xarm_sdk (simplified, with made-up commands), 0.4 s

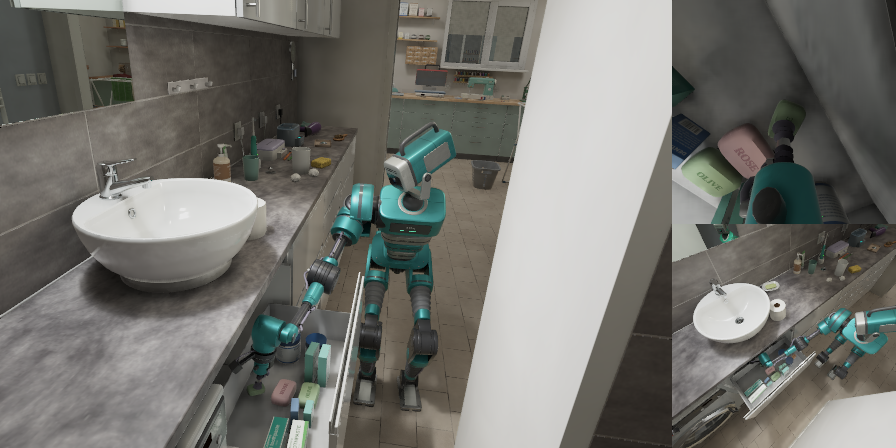R 631 -413 36, 11 -13 -99, -37 -92 8, 0. Camera 1524 -148 908, -92 -7 -38, -10 99 5
arm.set_servo_cartesian([631.3, -413.3, 36.2, 175.6, -8.6, -21.4])
arm.set_gripper_position(0)

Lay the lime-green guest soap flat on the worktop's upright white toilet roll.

arm.set_servo_cartesian([646.1, -390.3, 110.6, 167.0, -7.5, -24.6])
